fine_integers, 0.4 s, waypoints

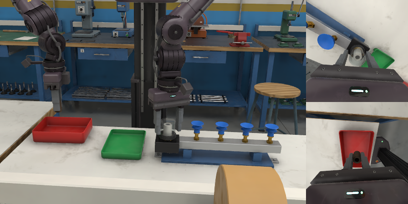R 322 -275 106, 0 0 -100, -99 -13 0, 23. L 438 96 92, 0 0 -100, 44 -90 0, 55. Base. Camera 1301 107 475, -94 -6 -33, -7 100 1
32165,-27468,10551,23666,-20661,-10,2274,43819,9582,9166,-30573,-7169,-50,5526,0,0,0

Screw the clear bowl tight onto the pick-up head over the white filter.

32203,-27495,10515,23671,-20662,-23,1293,43920,9454,9157,-28090,-13984,-15,5526,2,8,-2
